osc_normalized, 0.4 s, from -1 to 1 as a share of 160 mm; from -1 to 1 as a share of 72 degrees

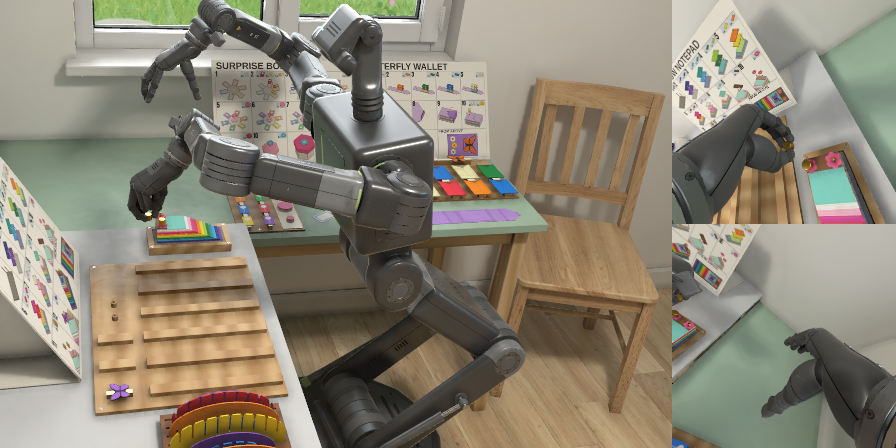R 368 -429 255, 0 0 -100, 100 0 0, 96, tips 15 -12 123, 21 106 124, 4 106 125, -13 107 122, -28 104 102. L 468 -158 96, 0 0 -100, -99 -14 0, 8, tips 15 -34 124, 25 -57 126, 7 -57 125, -10 -42 56, -22 -42 51. Base. Camera 711 1493 1060, -33 -80 -50, -94 33 10

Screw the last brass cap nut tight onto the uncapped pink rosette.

[-0.004, -0.003, 0.000, 0.000, 0.000, 0.000, -1.00, 0.000, 0.000, 0.000, 0.000, 0.000, 0.000, 0.000, 0.000, 0.000, 0.000, 0.000, 0.000, 0.000, 0.000, 0.000, -0.193, -0.292, -0.030, -0.001, -0.004, 0.128, 1.00, 0.000, 0.000, 0.000, 0.000, 0.000, 0.000, 0.000, 0.000, 0.000, 0.000, 0.000, 0.000, 0.000, 0.000, 0.000, 0.000, 0.000, 0.000]
